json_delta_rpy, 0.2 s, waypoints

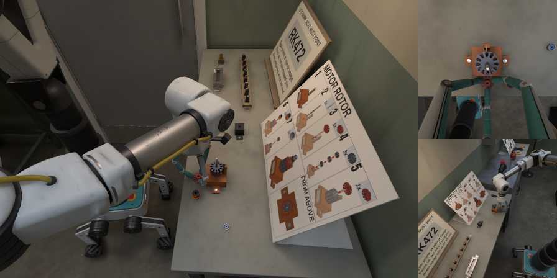R 447 -260 16, 0 0 -100, -62 -78 0, 25, tips 0 -18 199, 16 9 199, -16 10 200. Base. Camera 463 -639 610, 4 66 -75, 100 -9 -3

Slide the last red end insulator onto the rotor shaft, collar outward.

{"arm": {"position": {"x": 0.2, "y": -0.3, "z": -0.9}, "rotation": {"roll": 0.0, "pitch": -0.1, "yaw": 0.0}, "thumb": {"thumb_x": 0.0, "thumb_y": 1.4, "thumb_z": 0.0}, "index": {"index_x": -0.6, "index_y": -0.3, "index_z": -0.3}, "middle": {"middle_x": 1.0, "middle_y": -0.9, "middle_z": 0.0}}, "base": {"forward": 0.0, "left": 0.1, "turn_left": 0.0}}
